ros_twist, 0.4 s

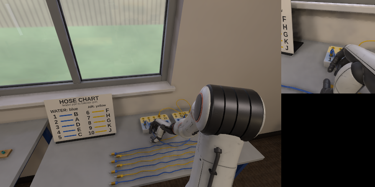R 557 -22 64, 2 53 -85, 100 -6 -1, 11, tips 25 44 155, 25 90 157, 9 62 105, -14 57 94, -30 56 84. Base. Camera 28 140 774, 82 -15 -56, -18 -98 0

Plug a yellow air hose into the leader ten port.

twist: {linear: {x: 0.000, y: 0.039, z: -0.099}, angular: {x: 0.00, y: 0.00, z: 0.00}}
gripper: {position: 0.010}
thumb: {thumb_x: 0.000, thumb_y: 0.000, thumb_z: 0.000}
index: {index_x: 0.000, index_y: 0.000, index_z: 0.000}
middle: {middle_x: 0.000, middle_y: 0.000, middle_z: 0.000}
ring: {ring_x: 0.000, ring_y: 0.000, ring_z: 0.000}
little: {little_x: 0.000, little_y: 0.000, little_z: 0.000}
cmd_vel: {linear: {x: 0.000, y: 0.000}, angular: {z: 0.000}}
